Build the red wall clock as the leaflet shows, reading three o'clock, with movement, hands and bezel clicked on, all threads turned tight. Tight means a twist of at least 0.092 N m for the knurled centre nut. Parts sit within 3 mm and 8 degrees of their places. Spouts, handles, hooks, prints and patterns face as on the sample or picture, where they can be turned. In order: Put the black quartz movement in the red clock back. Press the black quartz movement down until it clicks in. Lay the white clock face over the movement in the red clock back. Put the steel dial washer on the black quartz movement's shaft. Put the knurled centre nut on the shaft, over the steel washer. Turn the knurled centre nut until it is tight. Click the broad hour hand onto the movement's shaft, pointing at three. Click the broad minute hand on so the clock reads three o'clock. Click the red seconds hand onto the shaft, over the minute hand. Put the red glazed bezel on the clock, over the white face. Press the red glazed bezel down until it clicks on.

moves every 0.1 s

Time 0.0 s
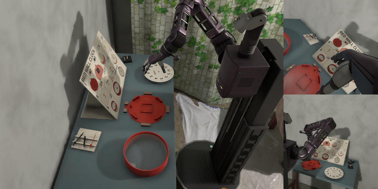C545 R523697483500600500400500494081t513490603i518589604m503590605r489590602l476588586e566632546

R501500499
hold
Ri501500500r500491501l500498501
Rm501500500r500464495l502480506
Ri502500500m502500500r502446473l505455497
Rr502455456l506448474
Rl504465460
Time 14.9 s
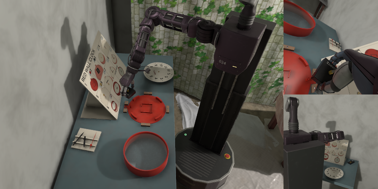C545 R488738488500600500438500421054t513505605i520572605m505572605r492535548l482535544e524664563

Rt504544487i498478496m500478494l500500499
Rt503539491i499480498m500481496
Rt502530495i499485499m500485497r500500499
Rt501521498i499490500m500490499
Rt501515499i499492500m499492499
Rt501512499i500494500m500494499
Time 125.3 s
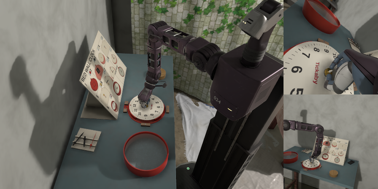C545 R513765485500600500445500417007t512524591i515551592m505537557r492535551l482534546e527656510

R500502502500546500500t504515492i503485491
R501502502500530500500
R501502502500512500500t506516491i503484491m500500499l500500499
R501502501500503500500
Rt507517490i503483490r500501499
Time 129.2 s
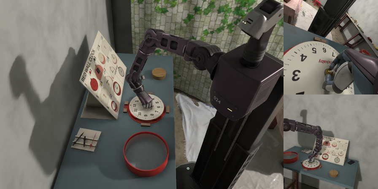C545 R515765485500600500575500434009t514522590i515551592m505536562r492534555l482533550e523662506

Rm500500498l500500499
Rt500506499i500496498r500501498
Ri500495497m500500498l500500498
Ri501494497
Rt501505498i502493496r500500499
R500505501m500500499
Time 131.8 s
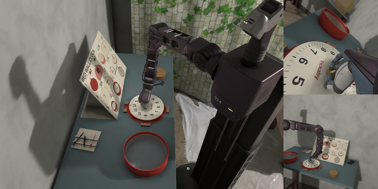C545 R515766485501600499466499406007t513525591i516551592m505538556r491535550l482534545e527658510

R497504502499529500500
R497504503500535500500i503482489
R496503504501524500500t507520488
Rt509521487i503481489r500500499
hold
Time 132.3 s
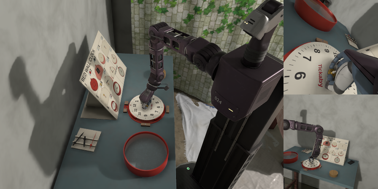C545 R515766484501600499434500425007t510525591i516551591m505538555r491536549l482534544e527657510

Rt510522486i503481488m500500499l500501499
Rt507517491i501485491
Rt502505498i500495498m500500499l500500501
R496502505t500498500i500501500m500500501l500499501
Rt498496500i499504500m500500501
Rt499494500i499506500
R498502502500498500500
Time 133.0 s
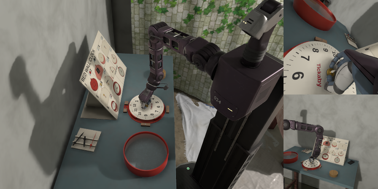C545 R514766485500600499434500425010t511523591i517552591m505537555r491536548l481534544e527657510

R500501501500494500500
R501500501500483500500t502501500i499502500m500499503r500499503l501500501
R500499501499471500500t503502500m500500505
R499499501499463500500i498501500m500500505l501499505
R500500502500459500500t503501499m500500504r500500502
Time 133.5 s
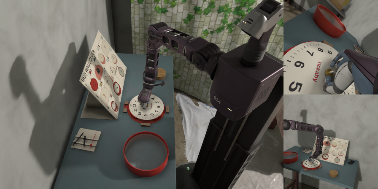C545 R514766485501600499460499408015t512520591i516557592m505537558r492535550l482534545e527657510

R501500502500456500500
R502500501500454500500t501501499r500500502
R503501502500452500500
R503502503500453500500m500500501r500500502
R502502503501457500500
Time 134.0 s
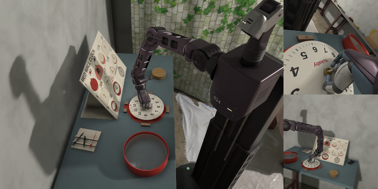C545 R514765484501600499548499412014t514521590i514557591m505537561r492535553l482533549e525661508

R502501503501464500500
R501501503500478500500r500500501
hold
Rr500499501l500500501
R501501501500500500500
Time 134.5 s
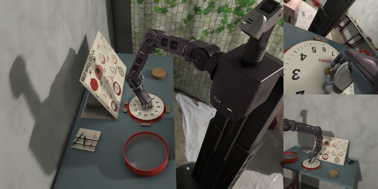C545 R514765485501600500575499433014t514521590i514557591m505537562r492534555l482533550e524663506

hold
hold
R501501503
R501500503t501505500i501495500
hold
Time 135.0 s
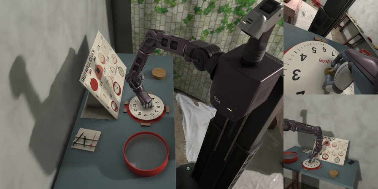C545 R514765485501600500575499433013t514522590i514557592m505537562r492534555l482533550e524663506

hold
Rt500501500i500495500
Rt499497500i500495500
Rt500502499i501496498
Rt500508497i501493496m500500498r500500498l500500498
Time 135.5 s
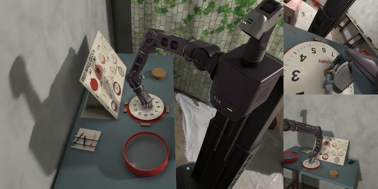C545 R514765485501600500575499433008t514523590i515551592m505537562r492534555l482533550e524663506

Rt501504498i501497497
Rt501505498i501495498m500500498
Rt501505498i501494498r500501499l500501499
Rt501505498i501493497m500500499r500501499l501501499
Rt501506498i501492497m500500499
Rt500507497i501492496r500500499
hold
R501505502t501509496i502491495m500500499r500500499l500500499
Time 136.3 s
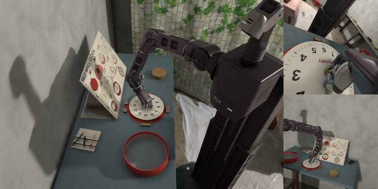C545 R514765485501600500575499433007t514524590i515552592m506537559r492534552l482534548e524663506

R501507501500503501500
R500507501500521500500t501510496i502489495m500500499r500500499l500500499
R500507501499541500500
R500506501499552500500t503511495m500500499l500500499
R499506501500550500500t505512495i502488494r500500499
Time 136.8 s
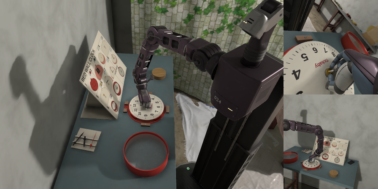C545 R514765485500600499534499406007t509525590i515552591m506537558r492534551l482534546e526660508

R499506502500532499500
R501506503500513499500t507513494i502487494m500500499r500501499
hold
Rt508514494i501486494l500500499
R502506502t506511495i500488495
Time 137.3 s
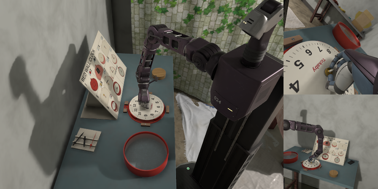C545 R514765485500600499507499400007t508525590i515552591m506537557r492535550l482534545e526659509

Rt503504499i501496499l501500500
Rt501499500i502500500l500500501
R500505502500500500500t501496500i502503500
Rt500494500i501505500
R502502502500499500500i500505500
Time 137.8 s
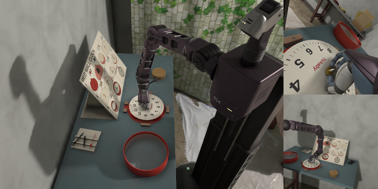C545 R514766485500600500507500400013t509521590i517555591m506537557r492535550l482534546e526659509

R502499502t501498500i499504500m500500502r500499501
R501497502500499500500t503500501i498503501m500500503r500500502l500500501
R501496502t504500501i498502501m500500504
R501490502i498502501m500500504r500500502l500500501
R501482502l500500501
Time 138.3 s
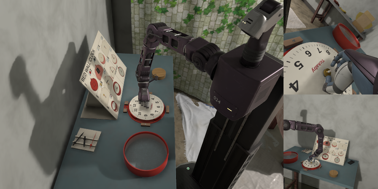C545 R514763485500600500508500400016t513520591i515559591m506537560r492535552l482534547e526656509

R500472502500501500500t501500500r500500502l500500501
R500464502499502500500r500499503l501499503
R500461502
R500463502l500500501
R500471502l500500501
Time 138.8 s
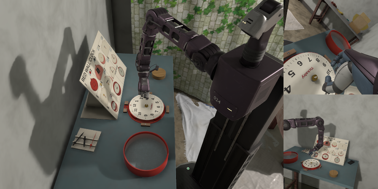C545 R513743485500600500507500400016t513520591i514559592m506537562r492534556l482533550e525637508

R501481502
R501492502
R501498502
hold
R501501502500501500500
hold
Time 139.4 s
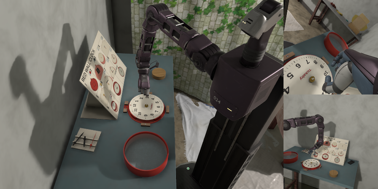C545 R513739485500600499506499400016t513520591i514559592m506537562r492534556l482533551e525632508

R501501502500500500500
R500502501
R500507501e499506499
R501515502e499513499
R501522502e499521499
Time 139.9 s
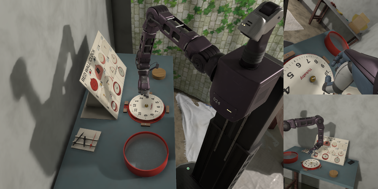C545 R513742485500600500506500400016t513520591i514559592m506537562r492534556l482533551e525635508

R501526502e499525500
R501527502e499525500
R501524502e499523500
R500517502e499516499
R500509502e500508498
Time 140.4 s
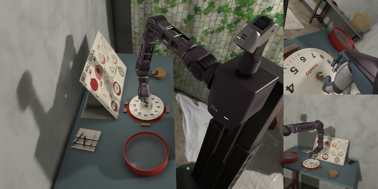C545 R513754485500600500506500400016t513520591i514559592m506537562r492534556l482533551e525647508

hold
hold
hold
hold
R500500495500504500500t501502500i500497500
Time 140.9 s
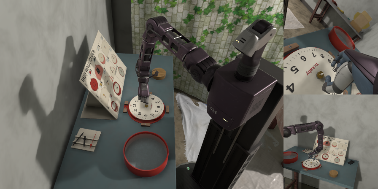C545 R513755485500600500506500400016t513520591i514559592m506537562r492534556l482533551e525648508

R498498487500510500500t501506498i500494498r500500499l500500499
R491497477500518500500t501502500i500499500r499500500
R484496470500524500500t501509497i501492497m500500499r500500499
R477497467500527500500t500499501i500501501m500500501r500500501
R472498467500527501500
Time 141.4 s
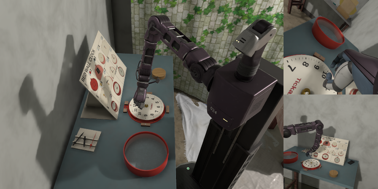C545 R507753472500600500472500404006t515526589i515553590m506537562r492534555l482533550e527647509

R476499474500522501500
R485500485499513500500
R492501493499507499500
R493501496500505500500r500500499
R492501495500505500500
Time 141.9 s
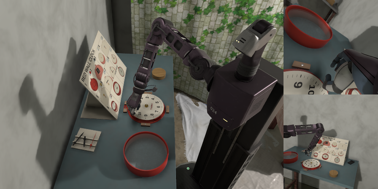C545 R499753463501600500450500414012t514523591i515556592m506537563r492534556l482533550e533654514

R492501495500505500500
R491501495500505501500
R490501495500505501500
R491501495499505501500
R491501495499505500500
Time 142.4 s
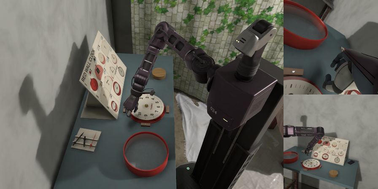C545 R495753459501600500442501418012t514522591i515556592m506537563r492534555l482533550e536662517

R491500496500505500500
R490501495500506500500
R476502486500513500500e478510486
R459503477500520500500e460510474
R449505471500524501500
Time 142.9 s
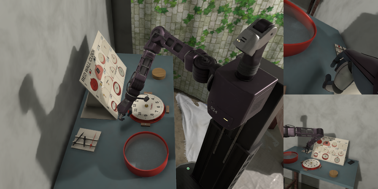C545 R486753453501600500429501429012t514522591i515556592m506537563r492534555l482533550e528666511

R447506471500524501500
R447506474500523501500
R448507476500522500500
R447508477500521500500
R446509478500519500500
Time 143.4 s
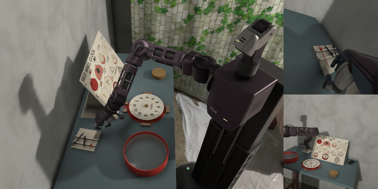C545 R457757438500600500407501464012t514522591i515556592m506537563r492534555l482533550e507670489

R451510482499517500500
R456509485499514500500
R467507490500510501500
R479504493500507501500
R490503498
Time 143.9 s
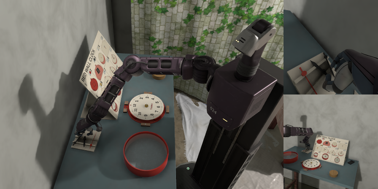C545 R435760429500600500401500489012t514522591i515556592m506537563r492534555l482533550e499676469

hold
hold
hold
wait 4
R502504502
R502508502
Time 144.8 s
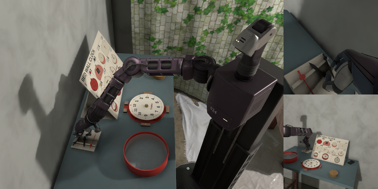C545 R433761429500600500400500491012t514522591i515556592m506537563r492534555l482533550e499677467

R502512501
R502514501
R502512501
R501507502
R501503501
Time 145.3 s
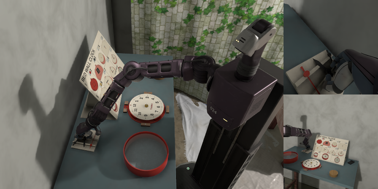C545 R433767429500600500400500491012t514522591i515556592m506537563r492534555l482533550e499681465

hold
hold
Rt500505500i500495500
hold
Ri500495500
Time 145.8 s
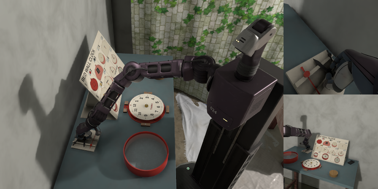C545 R433767429500600500400500491007t514526591i515553592m506537563r492534555l482533550e499681465

Ri500495500
Ri500495500
Rt500501500i500495500
Rt500499499i500498499m500500499
R502501502t501502498i501497498m500500497r500500498l500500499
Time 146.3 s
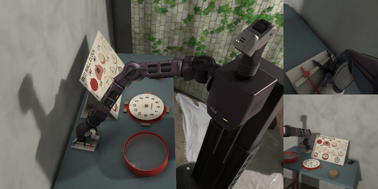C545 R433767429500600500400500491004t514526591i515549592m506537563r492534555l482533550e499681465

Rl501500498
Rt501505498i501496498m500500497r500500497
Rm500500497l501500498
Rr500500498
Rt500506498m500500498r500501498l500501498
Ri501495498m500500498
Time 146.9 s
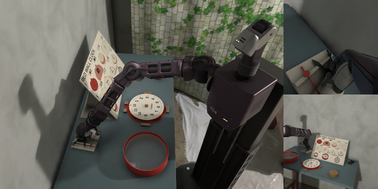C545 R433767429500600500400500491003t515527590i516548591m506537557r492534551l482533546e499681465

R501498501t501507497i501494497m500500497r500501498
R502495501t501508497i501493497r500500498l500500498
R504488501e498490500
R507480502m500501498r499501498
R511476502
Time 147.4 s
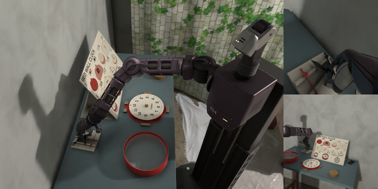C545 R435761429500600500400500491003t514527590i515548592m506537554r492535549l482534544e499677468

R515476501
R516481501
R514489501m500500499r500501499l500501499
R508495501
R503499501
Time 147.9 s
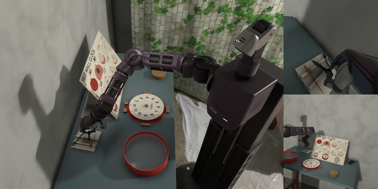C545 R440753428500600500400500491003t514527590i515548592m506538553r491536547l482535543e501671476

hold
hold
R501500502
R501495502e497495492
R501487502e497487492
R501480501e497480492
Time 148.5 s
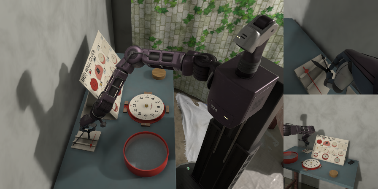C545 R441749429500600500400500491003t514527590i515548592m506538552r491536547l482535543e501668476

R501476501e497477493
R501475501e497478494
R501479502e498481495
R500485502e497485492
R500493502e497492491
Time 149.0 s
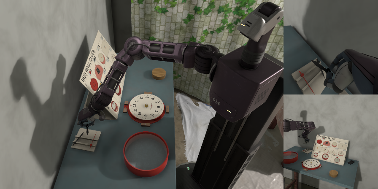C545 R440738428500600500400500491003t514527590i515548592m506538552r491536547l482535543e501657476

Re497497491
hold
hold
hold
R508501505500496500500t502510495i502489493
R516502508500490500500t502511495
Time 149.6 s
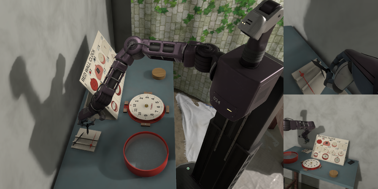C545 R441738428500600500400500490003t514527590i515548592m506538552r491536547l482535543e501655477

R526504514500481500500t502512495i502488493
R535506519500474500500
R541508522500468499500i501488492
R542508523500466499500e519497529
R532506519500472499500e514500519
